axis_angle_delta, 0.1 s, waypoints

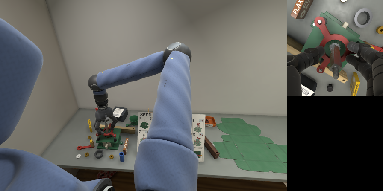R 621 133 135, -1 1 -100, -60 80 1, 46, tips 0 -33 177, 15 35 178, -15 35 178. Base. Camera 10 -239 798, 84 16 -51, 19 -98 -1

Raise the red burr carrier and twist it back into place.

position: 0.0 0.0 -1.2; gripper: 3.2; thumb: 0.0 4.1 -1.9; index: 0.0 -3.3 -1.2; middle: 0.0 -3.2 -1.1
base: 0.0 0.0 0.0
